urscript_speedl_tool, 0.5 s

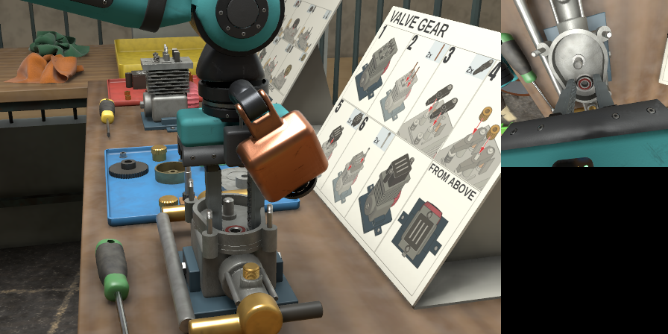R -16 289 620, 0 100 0, 98 0 22, 30. Camera 373, 0 35 94, 100 0 0

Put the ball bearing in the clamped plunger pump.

speedl(in_tool([0.034, -0.018, -0.079, 0.00, 0.00, 0.00]), a=5)
rq_move(187)
